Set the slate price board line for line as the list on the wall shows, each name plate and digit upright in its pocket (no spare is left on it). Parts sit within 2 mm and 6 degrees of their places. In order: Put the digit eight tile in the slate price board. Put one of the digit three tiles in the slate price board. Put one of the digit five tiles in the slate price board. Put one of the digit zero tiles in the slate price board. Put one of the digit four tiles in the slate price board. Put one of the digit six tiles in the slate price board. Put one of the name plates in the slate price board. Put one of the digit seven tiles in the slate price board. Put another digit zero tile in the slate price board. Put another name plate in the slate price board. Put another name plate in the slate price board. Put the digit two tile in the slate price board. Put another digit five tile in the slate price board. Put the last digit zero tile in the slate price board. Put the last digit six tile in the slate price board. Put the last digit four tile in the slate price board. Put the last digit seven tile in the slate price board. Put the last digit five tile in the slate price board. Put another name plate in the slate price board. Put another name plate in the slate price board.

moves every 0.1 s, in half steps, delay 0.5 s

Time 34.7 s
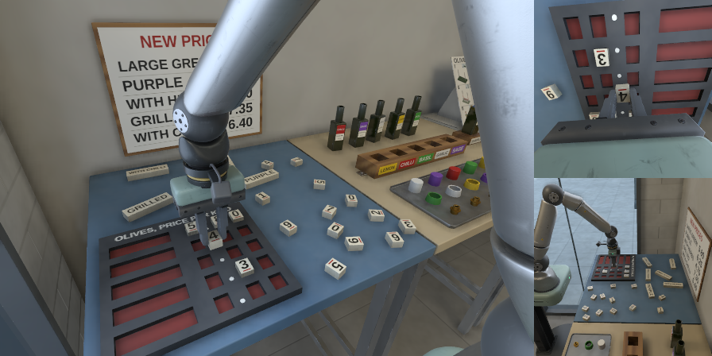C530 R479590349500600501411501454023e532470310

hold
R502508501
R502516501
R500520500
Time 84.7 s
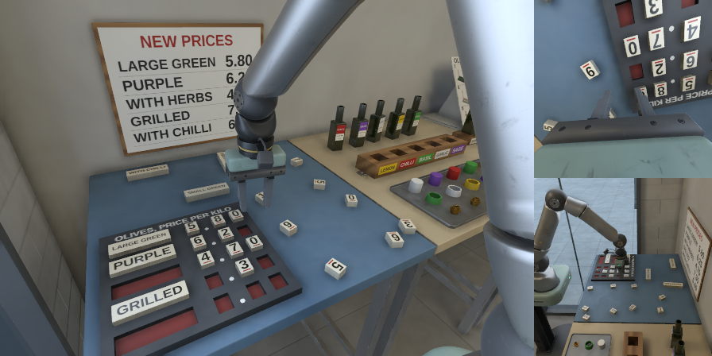C530 R506590386499600500403499477041e542473325

R583500581500528500500
R574504572500524500500
R562508562501520498500
R542512541501514498500
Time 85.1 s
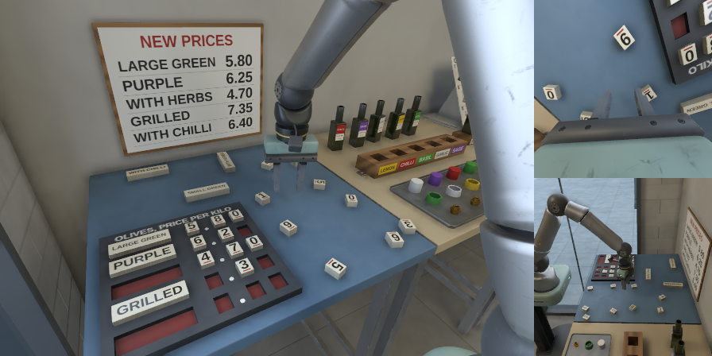C530 R525590404500600500400500498041e546477334

R519516518
R504514505502502501500
hold
R500500500
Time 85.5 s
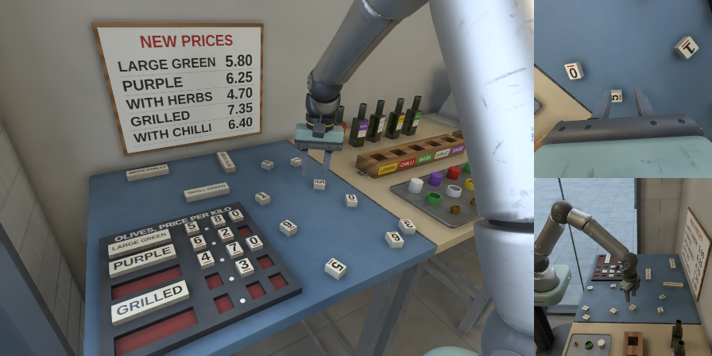C530 R539591418500600499401500514041e551483343

hold
hold
R500514500
R498528499500498500500
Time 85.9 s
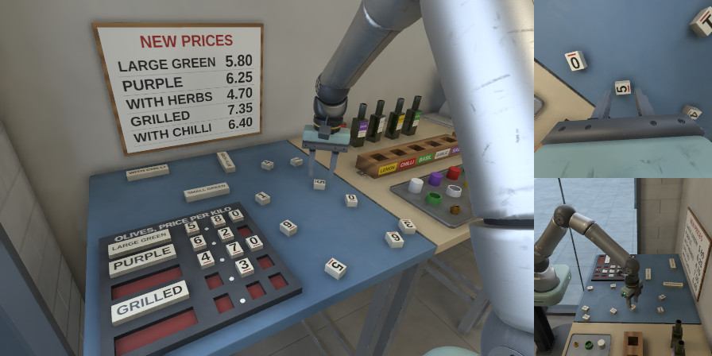C530 R541593420500600500402500518041e551485345

R498530499
R500520500
R500510500
R500504500500500500482
R500502500
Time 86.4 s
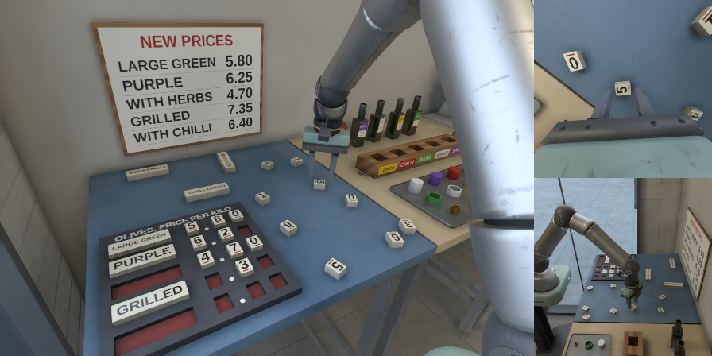C530 R541597420500600500401500517041e551486347

hold
hold
R501498498
R501486498
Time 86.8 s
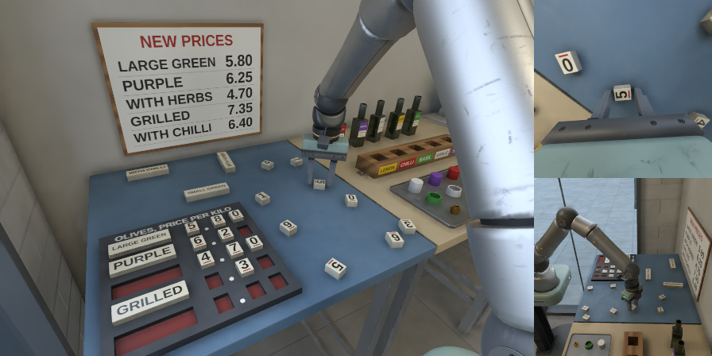C530 R541599420500600500401500517029e551487348

R498472499500498500490
R491462492500488500500
R482458480500474500500
R462470460498450499500
R443486442498426499500
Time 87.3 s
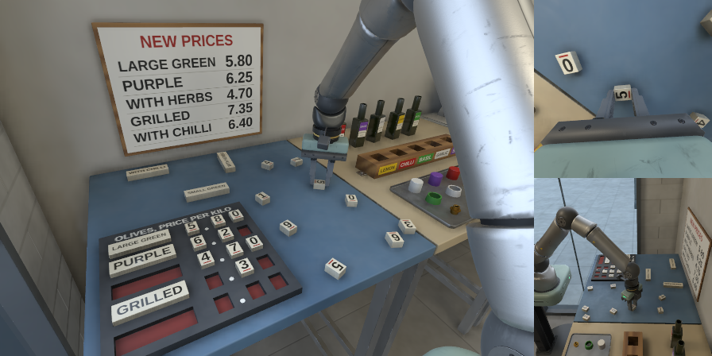C530 R541597420500600500401500517029e551486347

R435496432500414500500
R435498429500412500500
R435500429500412500500
R434500430500410500500
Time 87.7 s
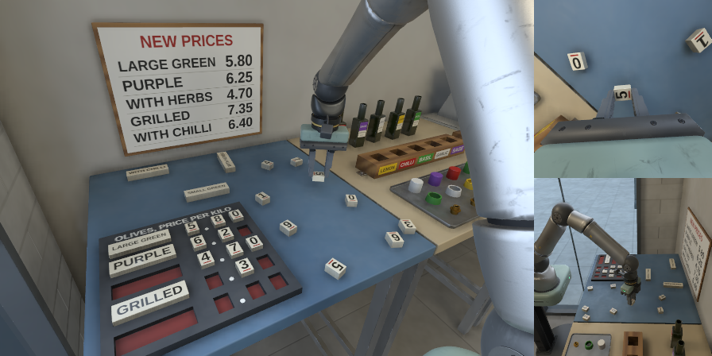C530 R537590415500600500400500495029e552481342

R434500430500410500500
R434500430499410502500
R435500429497410501500
R437500430498412499500
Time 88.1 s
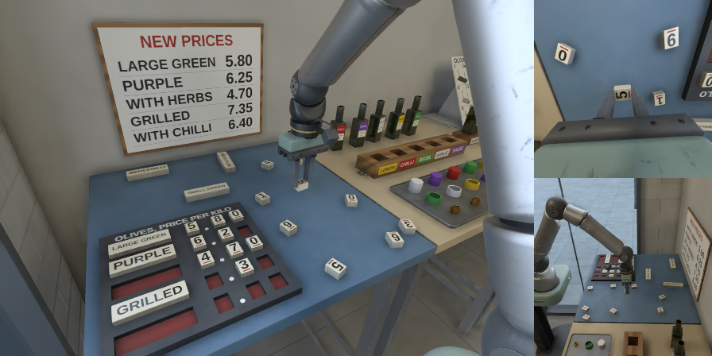C530 R520590398500600500431500428029e551476334

R435500432500414500500
R441500438500420500500
R458504455500444500500
R476508474499468502500
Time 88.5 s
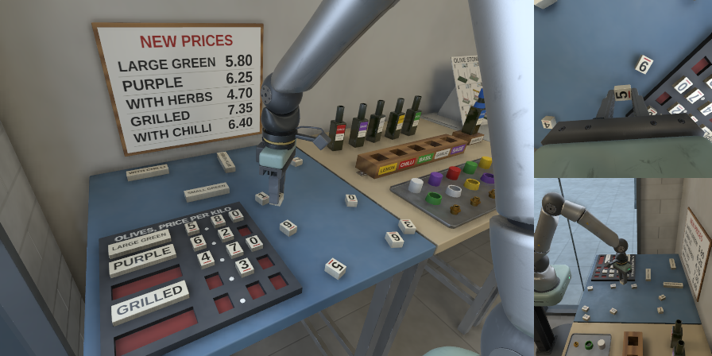C530 R506590382500600500493500400029e550473329

R491512489499486502500
R498514499
hold
R502502501
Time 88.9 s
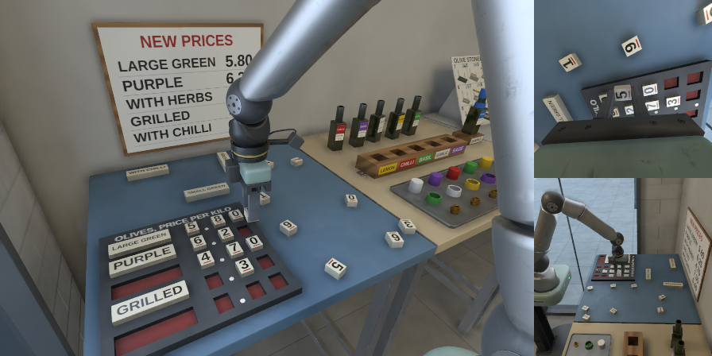C530 R495590371501600500541500409029e548472327

hold
hold
R499508502
R499518502
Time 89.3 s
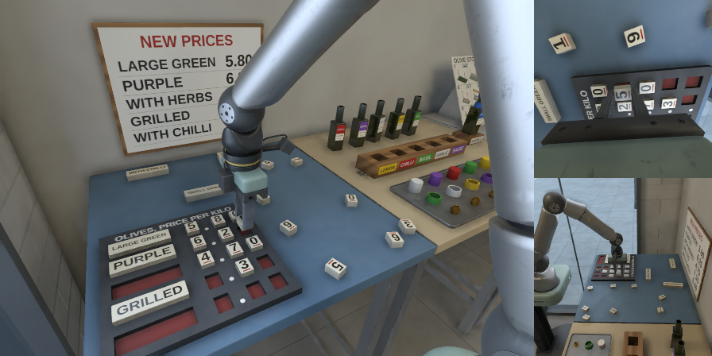C530 R494592370500600500546500411029e547473328

R498522499
R499520497
R500514500
R499508502
R500504500
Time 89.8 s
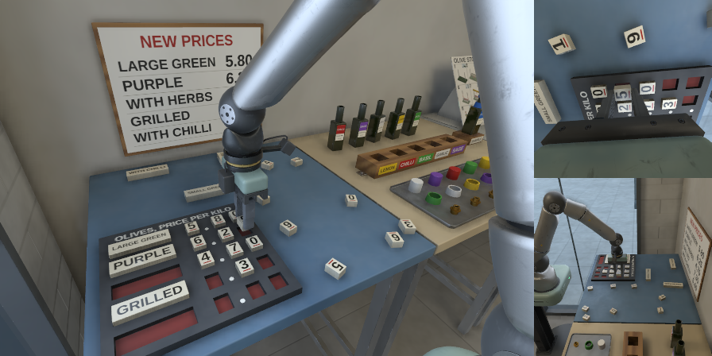C530 R494594370500600500546500411029e546474329

hold
hold
R500500500
hold
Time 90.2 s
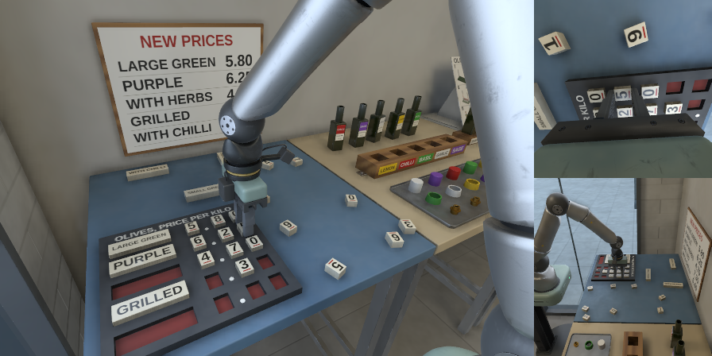C530 R494597370500600500546500411029e545475331

hold
hold
R500500500500500500510
R500500500500500500507
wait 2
R500496500
R500484500
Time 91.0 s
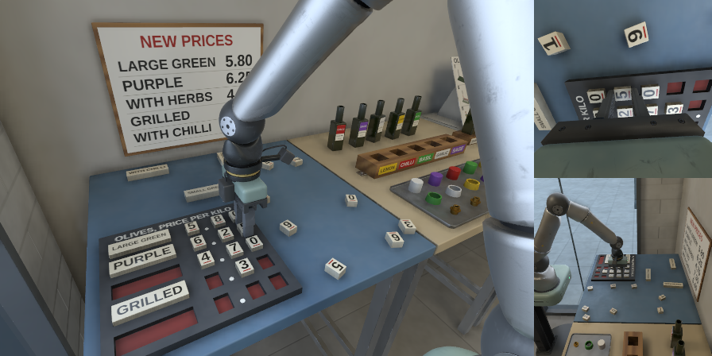C530 R494597370500600500546500411039e545475331

R511472505500502500500
R534466518500508500500
R562470530500514500505
R589484544500520500500
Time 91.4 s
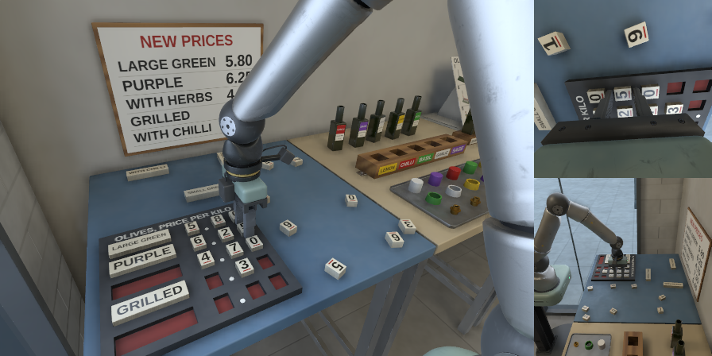C530 R494597370500600500546500411036e546475331

R605496552500526500500
R610500556500526500500
R609500553500526500500
R610500556500526500500
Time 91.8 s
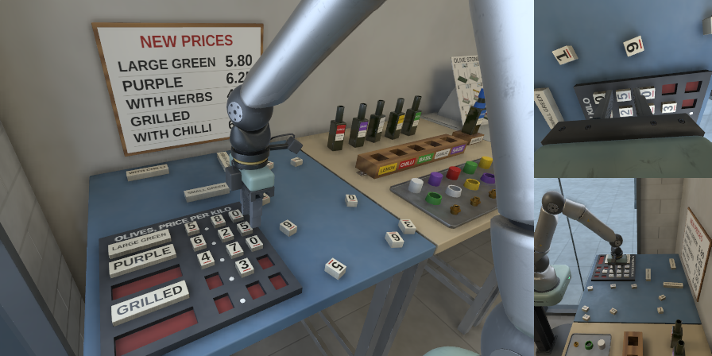C530 R504590375500600500539500408041e551472327

R610500556500526500500
R611500554501526498500
R606502551501524498500
R589506544500522500500
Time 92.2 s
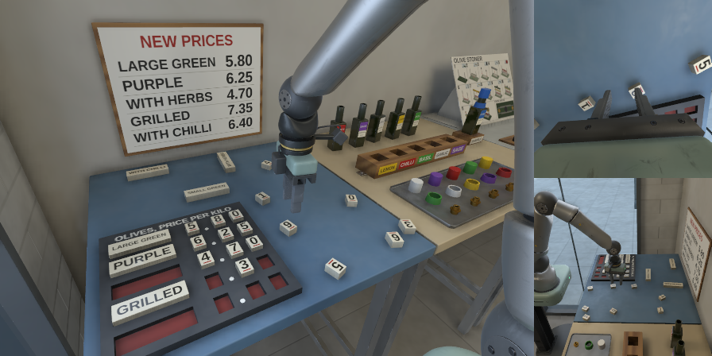C530 R528590387500600500520500402041e559471327

R565512532500516500500
R534516518501508498500
R512514508
R502508501500500500500
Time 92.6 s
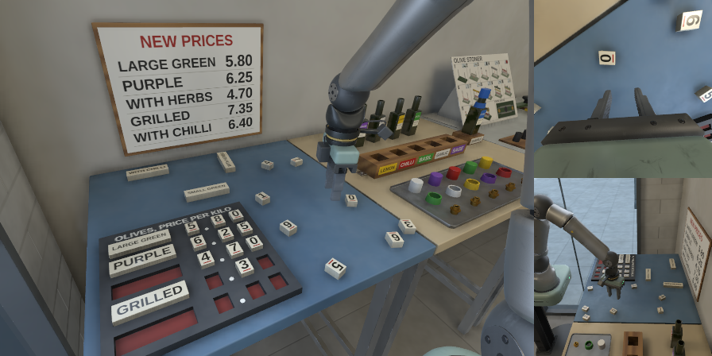C530 R549590397500600500503500400041e568473330

hold
R498500499
hold
hold
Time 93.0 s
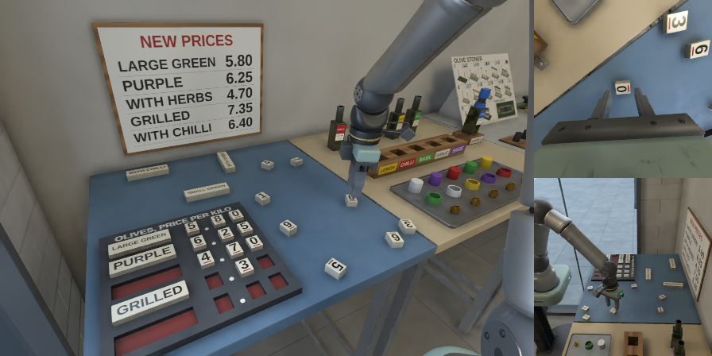C530 R558593402500600500495500400041e571475334

R500514500
R498528499
R498528499
R500520500
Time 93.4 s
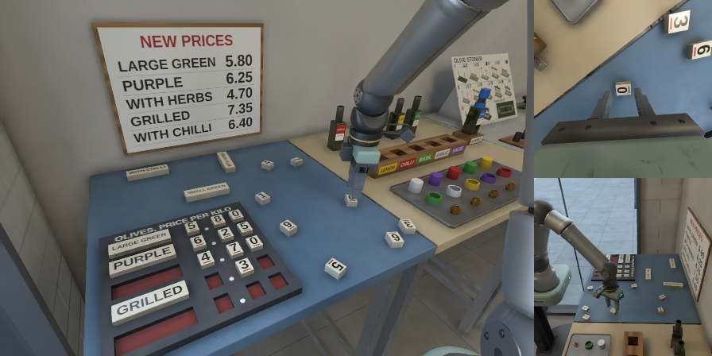C530 R558593402500600500495500400041e571475334

hold
R500504500500500500482
R500502500
hold
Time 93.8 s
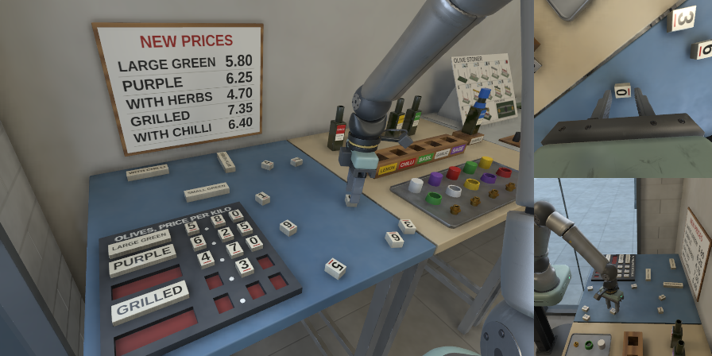C530 R558598402500600500495500400041e571477337

hold
R500500500
R500488500
R500474500500498500490
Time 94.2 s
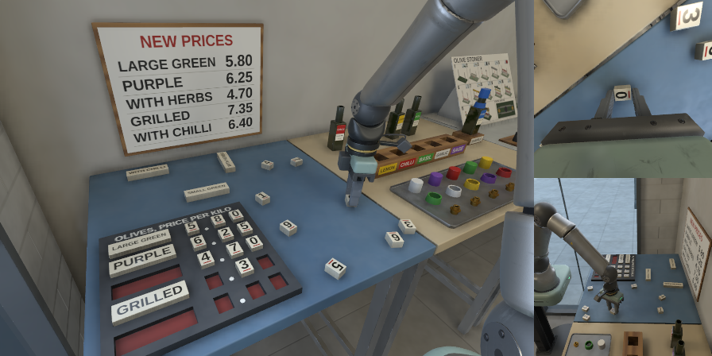C530 R558599401500600500495500400029e571478337

R494462491
R483458479500496500500
R463470451500488500500
R444486426498482499500
R436494413498480499500
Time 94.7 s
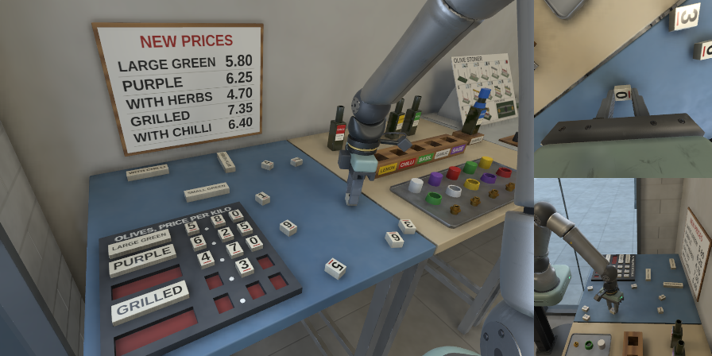C530 R558596401500600500496500400029e571477336

R431498409500478500500
R432500408499478502500
R432500408499478502500
R432500408500478500500
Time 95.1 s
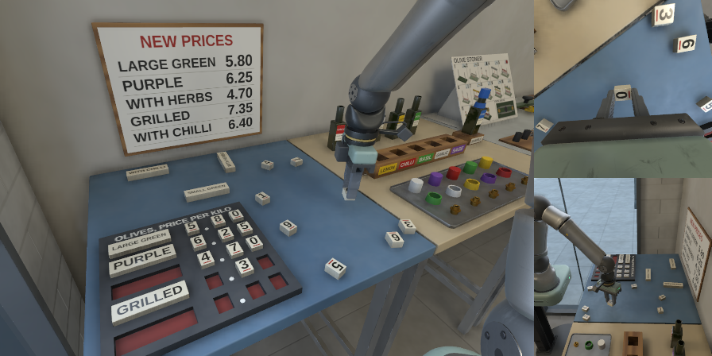C530 R548590389500600500506500400029e568471326

R432500408500478500500
R431500409499478502500
R431500409497478501500
R435500412498480499500
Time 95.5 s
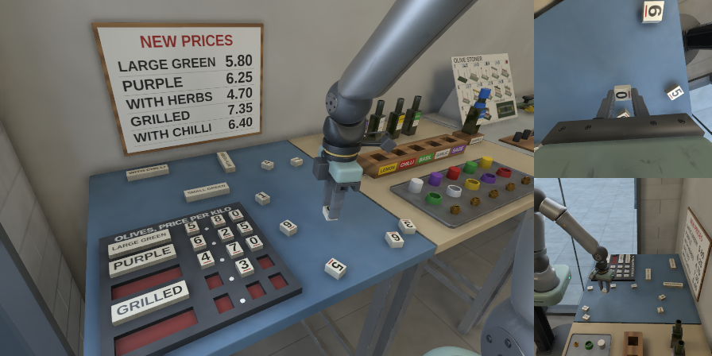C530 R534590369500600500523500403029e562465314

R442500422500482500500
R461504447499488502500
R478510473499494502500
R491514489
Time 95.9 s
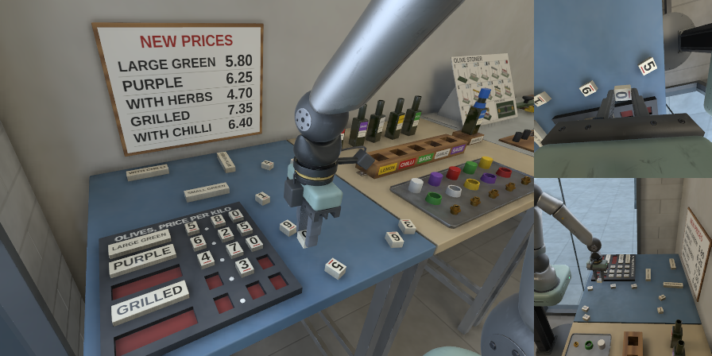C530 R520590351500600500537500407029e557463304

R498512496500498500500
R500508500
hold
hold
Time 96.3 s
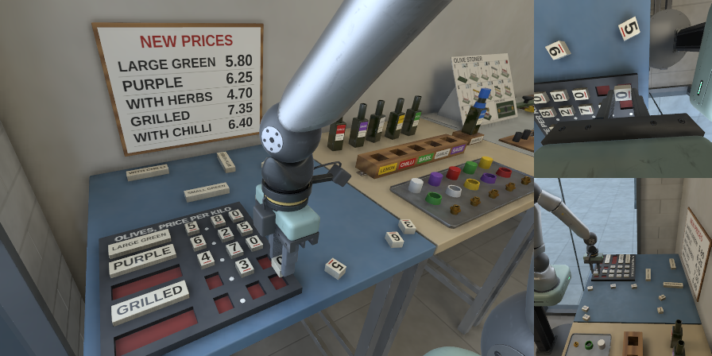C530 R511591338500600500546500411029e555462301

hold
R501508503
R502516501
R500520500
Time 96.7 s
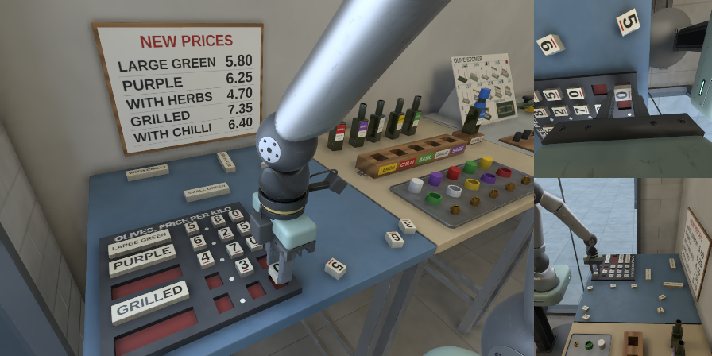C530 R511592338500600500546500411029e554463303

R498520499
R500516500
R500508500
hold
hold
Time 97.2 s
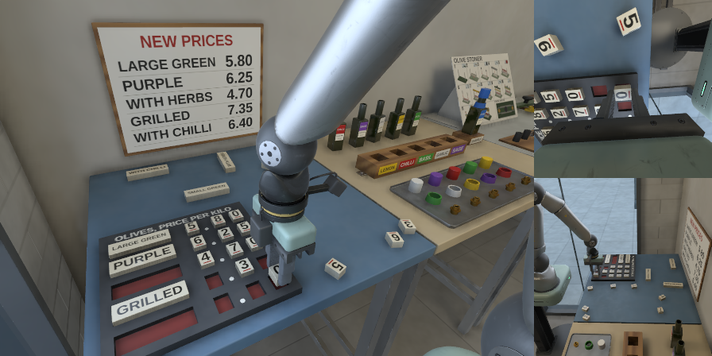C530 R511595338500600500546500411029e553463306

R500500500
hold
hold
hold
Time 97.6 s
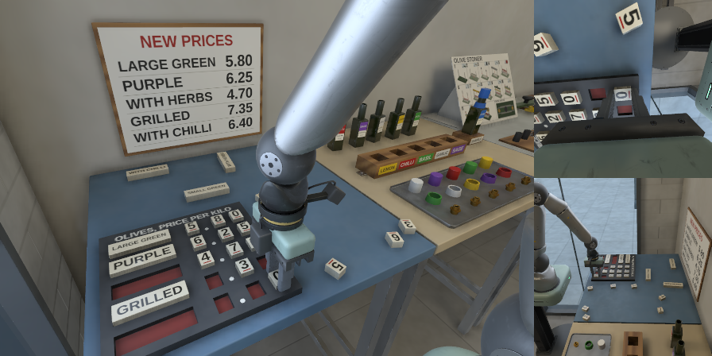C530 R511597338500600500546500411029e553464308

R500500500500500500510
R500500500500500500507
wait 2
R500496500
R500484500
R509474504500502500500
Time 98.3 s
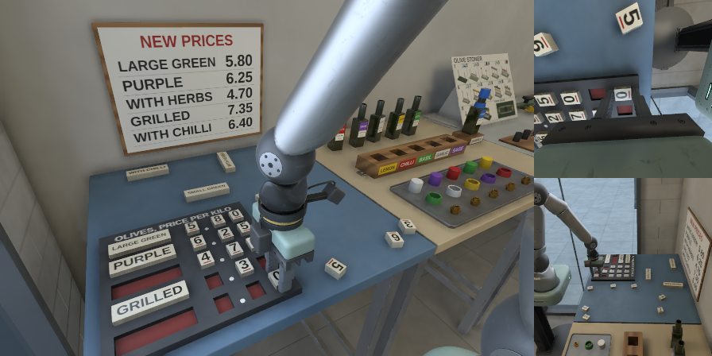C530 R511597338500600500546500411038e553464308

R530468516500506500500
R556470528500510500505
R583482542500516500500
R599494551500518500500
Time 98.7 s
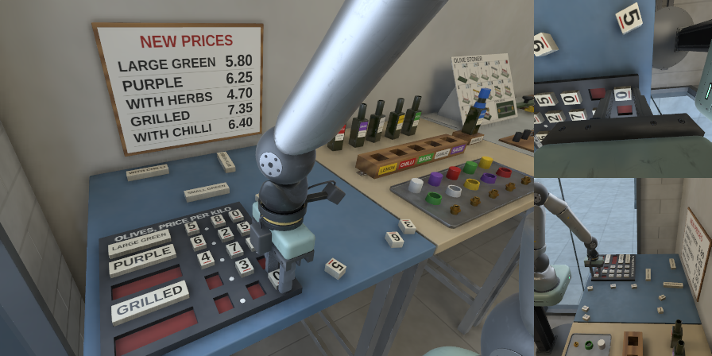C530 R511596338500600500546500411036e553463306

R608500552500520500500
R608500547500520500500
R608500547498520499500
R607500549499520497500
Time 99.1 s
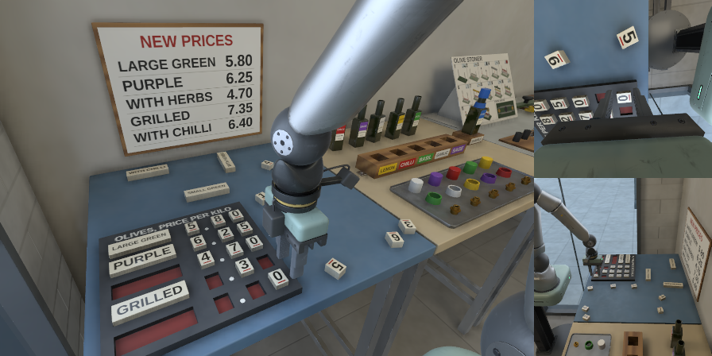C530 R522590344500600500539500408041e558461298

R609502550501518498500
R603502548501518498500
R585506542501516498500
R562512530501512498500
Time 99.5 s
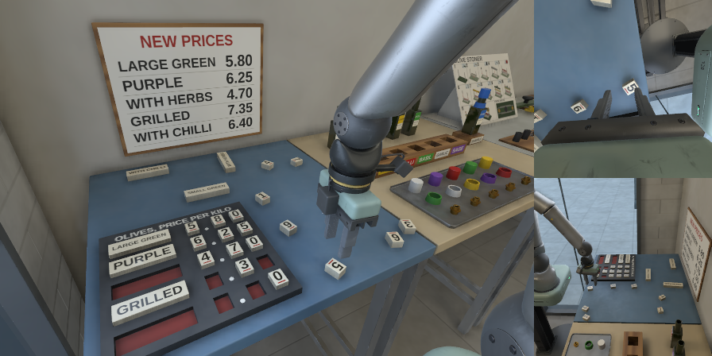C530 R543590353499600500527500404041e562461299

R531516514
R508514506
hold
R500502500
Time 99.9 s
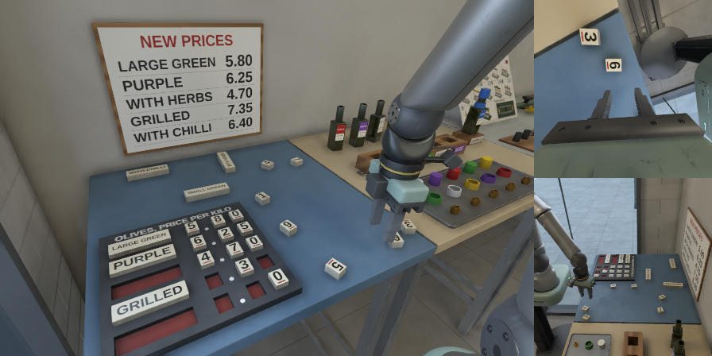C530 R568590365500600500512500401041e568463306

hold
hold
R500516500
R500528500
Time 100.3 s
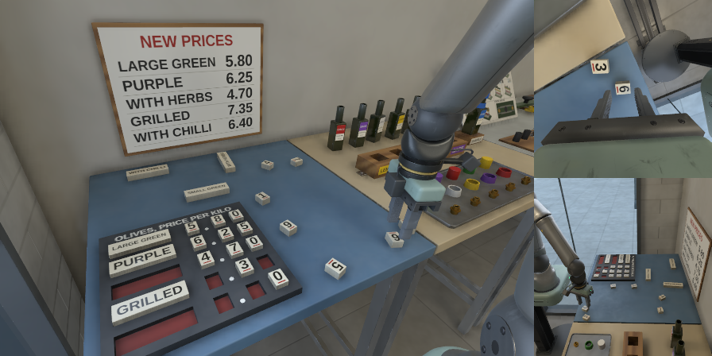C530 R572593367500600500509500400041e570464310

R500528500
R498520499
R498512499
R500504500500500500482
hold
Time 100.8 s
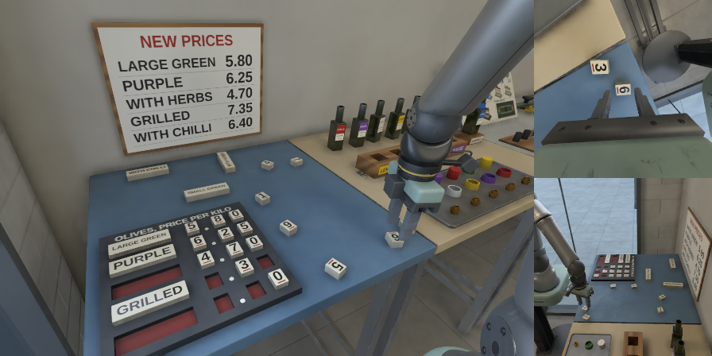C530 R572595367500600500509500400041e571465313

hold
hold
R500498500
R500486500500500500490
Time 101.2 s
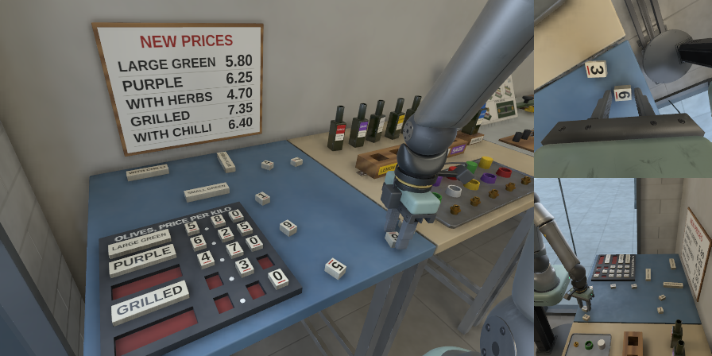C530 R572599367500600500509500400030e571466315

R498474499500502500500
R491462496500510500500
R478458490500520500500
R451470476500546500500
R427486465499570502500
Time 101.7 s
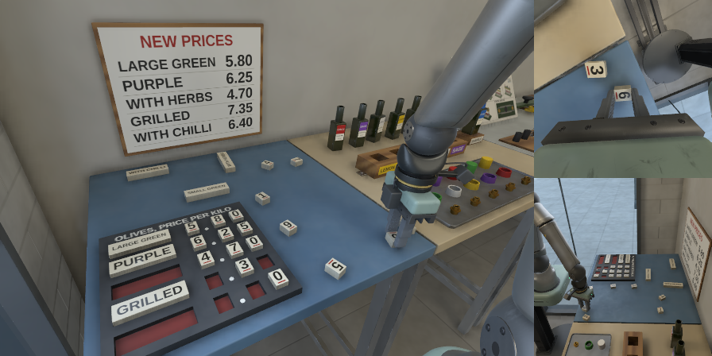C530 R572598367500600500509500400029e571466314

R415494458499582502500
R410498458500586500500
R409500459500586500500
R408502461499586502500
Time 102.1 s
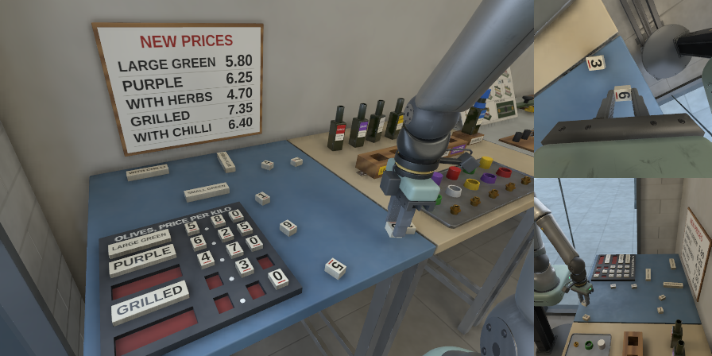C530 R566590364500600500490500401029e567463305

R408500461499588502500
R406500460499588502500
R411500453499588502500
R413500450500588500500
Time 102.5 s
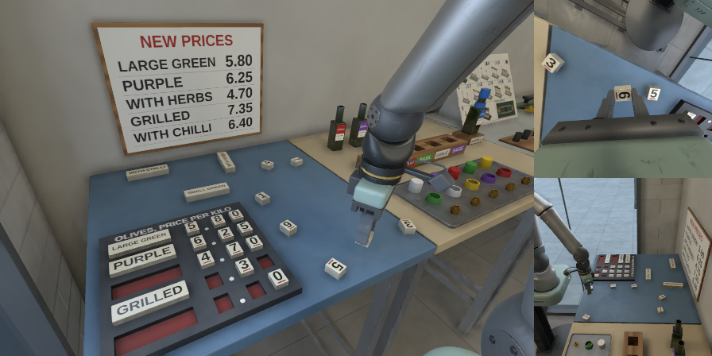C530 R544589354501600500427501432029e561461299

R413500450500588500500
R411500453499588502500
R410500458499588502500
R410500458499586502500
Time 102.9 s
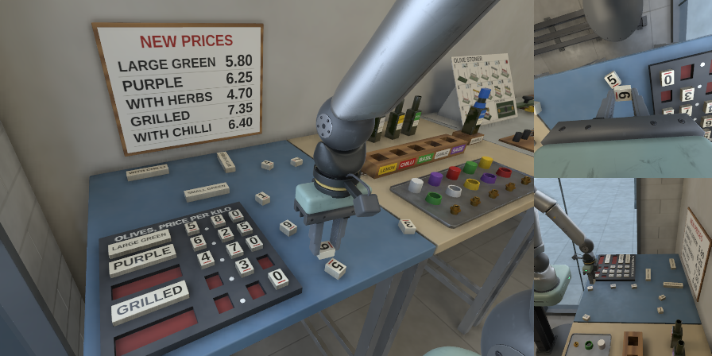C530 R524590344500600500400500492029e557461297

R415500458502584501500
R422502461502576501500
R446506473499554502500
R470508487499530502500
